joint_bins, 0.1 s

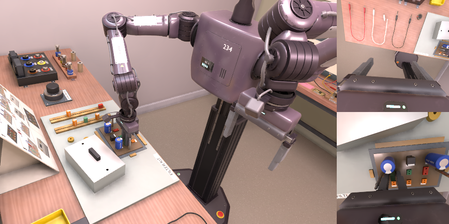R joints 84 39 -112 106 -67 -11 162, 408 -151 41, 0 0 -100, -11 -99 0, 21. L joints -11 141 23 102 -81 50 123, 432 342 429, 0 0 -100, 0 -100 0, 110. Torso joints 789. Base. Camera 870 486 789, -59 -55 -59, -74 65 14

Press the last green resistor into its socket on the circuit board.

129 129 129 129 127 129 128 48 128 128 128 128 128 128 128 255 128 128 128 128
